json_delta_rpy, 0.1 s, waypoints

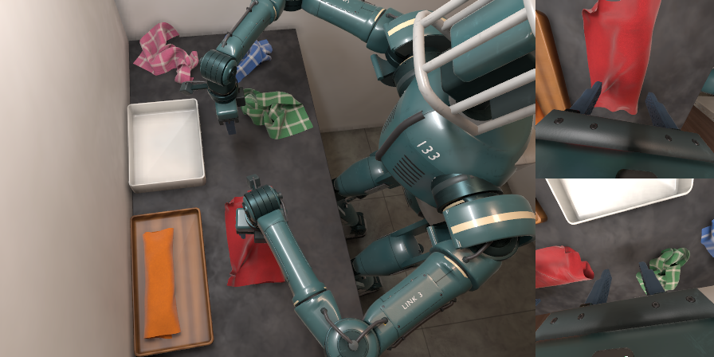R 464 -202 159, -10 0 -100, 0 -100 0, 50. L 423 86 97, -5 -1 -100, -99 16 5, 77. Camera 511 372 1063, -12 -40 -91, -99 15 6

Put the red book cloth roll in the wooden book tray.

{"right": {"position": {"x": -2.3, "y": -9.5, "z": 4.4}, "rotation": {"roll": 0.0, "pitch": -0.1, "yaw": 0.0}}, "left": {"position": {"x": -4.9, "y": -5.6, "z": 1.5}, "rotation": {"roll": 0.2, "pitch": -1.1, "yaw": 4.2}}}
